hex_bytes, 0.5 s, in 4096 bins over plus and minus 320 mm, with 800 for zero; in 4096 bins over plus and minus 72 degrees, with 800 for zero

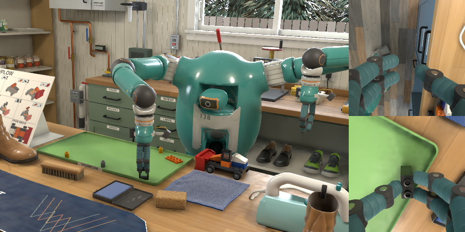R -80 493 1166, 1 100 1, -1 1 -100, 10, tips 0 -13 145, 12 14 147, -12 13 147. L 459 369 1268, 0 100 0, -50 0 -87, 18, tips 0 18 146, 12 -18 147, -12 -16 147. Base. Camera 541, 1 26 96, 100 -4 0

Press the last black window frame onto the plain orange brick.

8DD7B06A07F27F983AFFF800800800800800800800800800800800800800800800DA4800800800800800800800800800800800800
